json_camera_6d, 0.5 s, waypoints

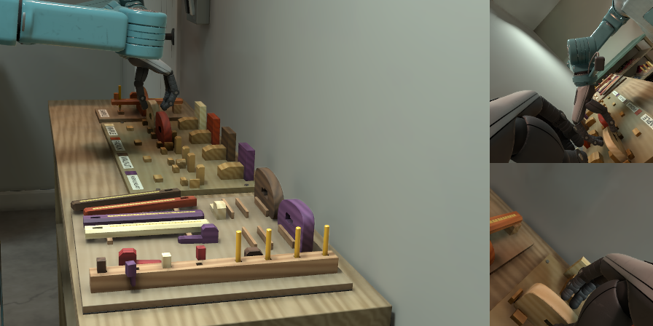R -215 -141 1693, -5 96 27, 95 -3 30, 30, tips 15 24 124, 24 70 125, 6 69 126. L -260 -277 1820, 16 96 -23, -33 27 90, 5, tips 15 -37 124, 21 -56 125, 4 -57 125. Base. Camera 424, 4 -96 -28
{"right": {"position": [-0.215, -0.141, 1.693], "rotation": [-0.299, -0.276, 0.914, 0.953, -0.034, 0.301], "gripper": 0.030, "thumb": [0.015, 0.024, 0.124], "index": [0.024, 0.070, 0.125], "middle": [0.006, 0.069, 0.126]}, "left": {"position": [-0.260, -0.277, 1.820], "rotation": [-0.929, 0.063, -0.364, -0.334, 0.273, 0.902], "gripper": 0.005, "thumb": [0.015, -0.037, 0.124], "index": [0.021, -0.056, 0.125], "middle": [0.004, -0.057, 0.125]}, "base": [0.000, 0.000, 0.000]}

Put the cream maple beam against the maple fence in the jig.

{"right": {"position": [-0.210, -0.149, 1.616], "rotation": [-0.571, -0.250, 0.782, 0.820, -0.119, 0.560], "gripper": 0.031, "thumb": [0.015, 0.024, 0.124], "index": [0.024, 0.070, 0.125], "middle": [0.006, 0.069, 0.126]}, "left": {"position": [-0.260, -0.277, 1.820], "rotation": [-0.929, 0.064, -0.364, -0.334, 0.273, 0.902], "gripper": 0.005, "thumb": [0.015, -0.036, 0.124], "index": [0.021, -0.056, 0.125], "middle": [0.004, -0.057, 0.125]}, "base": [0.000, 0.000, 0.000]}
